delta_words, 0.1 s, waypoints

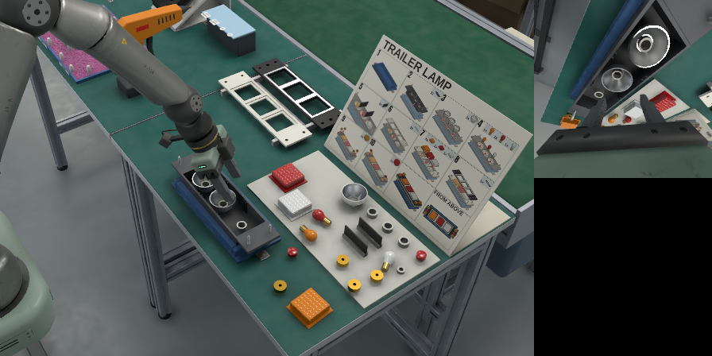R -68 1006 996, 40 91 -7, 18 0 98, 60. Base. Camera 1089, 1 70 71, 100 -1 0

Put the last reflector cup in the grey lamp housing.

R right 70 up 10 away 10 cw 4 open 12 B500499500
